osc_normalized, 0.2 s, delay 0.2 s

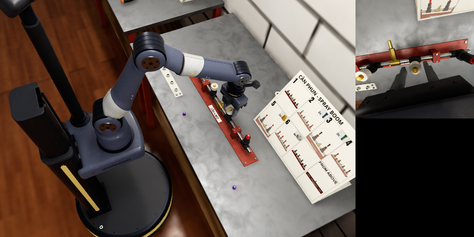R 536 -140 117, 0 0 -100, 15 -99 0, 46. Base. Camera 57 -695 1130, 22 50 -84, 92 -40 0

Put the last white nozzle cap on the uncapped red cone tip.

[-0.021, 0.007, 0.044, -0.003, -0.005, 0.034, 0.17, 0.000, 0.000, 0.000]
